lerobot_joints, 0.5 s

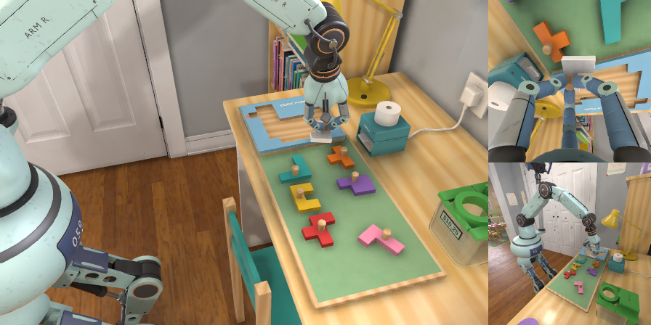R joints -10 41 79 9 39 -130, 604 144 95, 18 16 -97, -69 73 0, 9, tips 0 -12 146, 11 6 146, -11 6 146. Torso joints 202. Base. Camera 324 -545 641, 9 73 -68, 99 -16 -4
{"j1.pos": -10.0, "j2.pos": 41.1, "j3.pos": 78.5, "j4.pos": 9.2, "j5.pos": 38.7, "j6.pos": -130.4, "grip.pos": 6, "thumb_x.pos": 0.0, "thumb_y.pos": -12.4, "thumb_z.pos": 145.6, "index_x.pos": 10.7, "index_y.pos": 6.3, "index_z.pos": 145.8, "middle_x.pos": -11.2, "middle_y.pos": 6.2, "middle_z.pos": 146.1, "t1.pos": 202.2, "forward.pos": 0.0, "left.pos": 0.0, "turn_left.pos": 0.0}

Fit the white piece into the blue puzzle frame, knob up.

{"j1.pos": -17.2, "j2.pos": 50.9, "j3.pos": 60.2, "j4.pos": 8.2, "j5.pos": 48.7, "j6.pos": -136.9, "grip.pos": 0, "thumb_x.pos": 0.0, "thumb_y.pos": 1.4, "thumb_z.pos": 137.7, "index_x.pos": -8.5, "index_y.pos": -3.7, "index_z.pos": 133.8, "middle_x.pos": 8.7, "middle_y.pos": -4.9, "middle_z.pos": 133.2, "t1.pos": 202.2, "forward.pos": -0.1, "left.pos": 0.0, "turn_left.pos": 0.0}
